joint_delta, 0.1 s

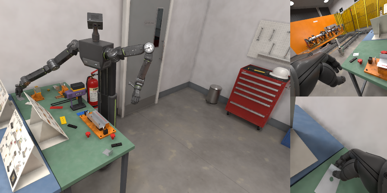R joints 27 40 -11 30 10 -43 88, 460 -646 29, 25 4 -97, -6 -100 -6, 6, tips 13 30 105, 20 48 106, 5 49 105, -8 34 55, -18 33 50. L joints 50 126 -125 129 108 35 1, 189 481 223, 37 -16 -91, -76 -61 -20, 18, tips 12 -24 105, 17 -55 105, 3 -54 105, -10 -55 102, -23 -56 92. Torso joints 933. Base. Camera 1332 1084 1009, -80 -34 -49, -44 89 10

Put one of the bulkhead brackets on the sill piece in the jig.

R500500500500500500500494t500505500i500495500m500495500r500500500l500500500 L500500500500500500501501t500500500i500500501r500500500l500500500 B500500500
